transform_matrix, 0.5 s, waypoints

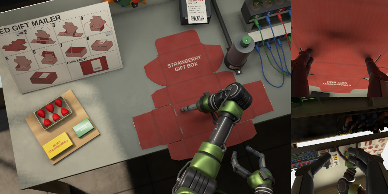R 326 -186 826, 94 17 -31, -15 98 10, 42, tips 0 -30 146, 12 29 146, -12 29 146. L 548 -102 820, 27 0 -96, -2 100 0, 126, tips 0 75 145, 12 -74 146, -12 -74 147. Base. Camera 231 211 2168, 29 -8 -95, -27 -96 0
right matrix: -0.322 -0.146 0.935 0.326 0.053 0.984 0.172 -0.186 -0.945 0.105 -0.309 0.826; gripper: 0.042; thumb: 0.000 -0.030 0.146; index: 0.012 0.029 0.146; middle: -0.012 0.029 0.146
left matrix: -0.963 -0.018 0.270 0.548 -0.018 1.000 0.003 -0.102 -0.271 -0.002 -0.963 0.820; gripper: 0.126; thumb: 0.000 0.075 0.145; index: 0.012 -0.074 0.146; middle: -0.012 -0.074 0.147
base: 0.000 0.000 0.000

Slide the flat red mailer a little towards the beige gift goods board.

right matrix: -0.323 -0.146 0.935 0.324 0.052 0.984 0.172 -0.103 -0.945 0.104 -0.310 0.822; index: 0.012 0.028 0.147; middle: -0.012 0.028 0.147
left matrix: -0.963 -0.012 0.269 0.549 -0.013 1.000 -0.001 -0.075 -0.269 -0.005 -0.963 0.810; index: 0.012 -0.073 0.147
base: 0.000 0.000 -0.001
